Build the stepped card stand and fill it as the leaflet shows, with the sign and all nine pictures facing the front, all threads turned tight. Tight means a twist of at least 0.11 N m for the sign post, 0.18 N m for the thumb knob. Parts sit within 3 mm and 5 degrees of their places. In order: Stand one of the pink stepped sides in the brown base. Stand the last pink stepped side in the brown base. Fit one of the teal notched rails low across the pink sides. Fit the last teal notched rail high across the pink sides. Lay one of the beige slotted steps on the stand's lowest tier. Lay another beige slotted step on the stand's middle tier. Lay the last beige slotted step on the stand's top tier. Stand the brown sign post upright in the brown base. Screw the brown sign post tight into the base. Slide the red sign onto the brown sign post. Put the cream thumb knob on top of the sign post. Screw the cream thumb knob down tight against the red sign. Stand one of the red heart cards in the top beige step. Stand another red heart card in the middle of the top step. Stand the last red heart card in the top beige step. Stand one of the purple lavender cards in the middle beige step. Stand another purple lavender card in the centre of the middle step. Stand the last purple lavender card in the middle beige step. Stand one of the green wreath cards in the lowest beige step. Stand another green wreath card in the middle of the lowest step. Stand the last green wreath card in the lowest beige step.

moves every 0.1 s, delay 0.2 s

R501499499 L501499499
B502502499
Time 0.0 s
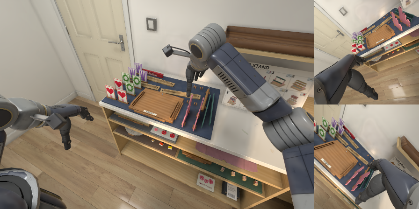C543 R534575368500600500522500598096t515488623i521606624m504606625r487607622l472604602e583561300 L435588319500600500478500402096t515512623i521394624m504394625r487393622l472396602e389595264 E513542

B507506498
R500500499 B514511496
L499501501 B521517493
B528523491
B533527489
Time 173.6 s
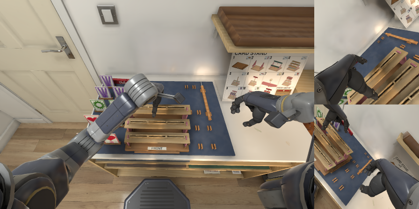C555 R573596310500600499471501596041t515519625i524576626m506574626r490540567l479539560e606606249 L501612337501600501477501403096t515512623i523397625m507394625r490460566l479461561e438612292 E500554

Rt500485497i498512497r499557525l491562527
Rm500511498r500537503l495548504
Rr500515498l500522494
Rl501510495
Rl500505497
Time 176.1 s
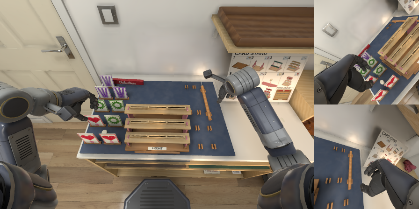C555 R575619351500600499554501584033t515523624i521570625m504572625r487572622l472574609e601604273 L437598316500600501469501405036t515479624i523428625m506428625r490460566l478461559e403612260 E500554

R502515530501518500500 L492498496e494495493
R501517529500518500500
R501517528501519500500
R501518527501519500500
R501519526501518499500
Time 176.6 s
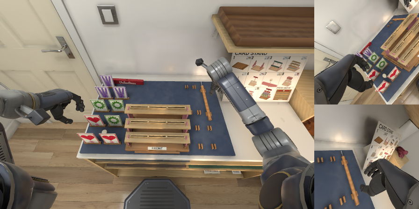C555 R575627368500600499580501560034t515522625i521571625m504571625r487572622l472574609e593600288 L428596313501600500468500405036t515479624i523428625m506428625r490460566l478461559e397608252 E500554

R501520525500518499500
R501522523500518500500
R501526520501518500500
R501526514501516500500
R501524507501514500500 L500499499500501500500
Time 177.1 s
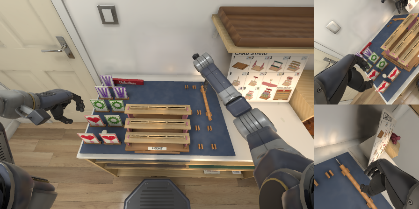C555 R576638383500600499596500528034t515522625i521571625m504571625r487572622l472574609e579595303 L429596313500600500468500405036t515479624i523428625m506428625r490460566l478461559e397608252 E500554

R501519502501510500500
R501514500
R501508499
hold
R501500498
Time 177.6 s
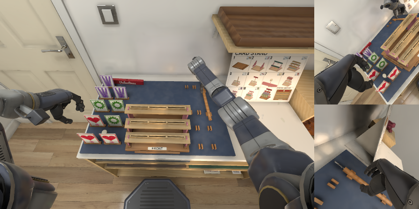C555 R576651388500600499600500507034t515522625i521571625m504571625r487572622l472574609e567590309 L428596313500600500467500406036t515479624i523428625m506428625r490460566l478461559e397608252 E500554

hold
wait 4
R501499499 L502499499
hold
R501499499
hold
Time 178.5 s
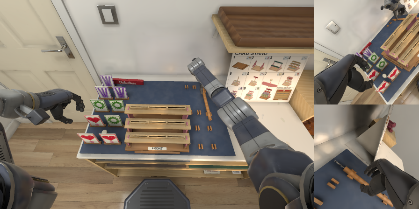C555 R576652387500600500600500507034t515522625i521571625m504571625r487572622l472574609e567590309 L429596313501600500467500406036t515479624i523428625m506428625r490460566l478461559e397607252 E500554

hold
R501502497
R500506495
R500513494
R500517494t500505500i500497500m500496500r500495500l500496500
R500515495t500506500i500496500l500495500
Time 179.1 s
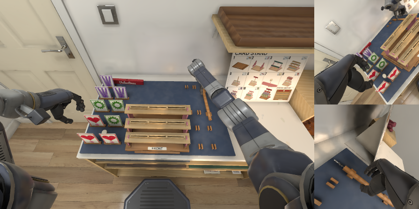C555 R576654387500600500600500507034t515522625i521571625m504571625r487572622l472574609e567591309 L429595313500600500467500406036t515479624i523428625m506428625r490460566l478461559e397607252 E500554

R500509498t500506500m500495500r500495500l501495500
R500504499t500505500i500496500m500495500r500495500l501495500
Rt501505500i500496500m500495500r500495500l500495500
Rt501505500i500496500m500495500r500494500l500495500
Rt500506499i500496500m500495500r500494500l500495500
